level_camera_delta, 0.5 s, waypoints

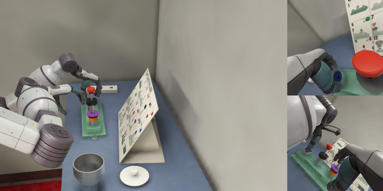R -325 759 1358, 40 89 21, 79 -45 42, 79, tips 21 8 153, 33 108 155, 9 108 155. L -271 815 1590, 1 100 0, -71 0 -70, 55, tips 21 -19 154, 34 -95 155, 9 -94 154. Base. Camera 914, 1 45 89, 100 -3 0

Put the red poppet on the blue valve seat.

R500500500500500500501t500500500i500500500m500500500 L516494518500495500499t500499500i500500500m500500500 B500500500
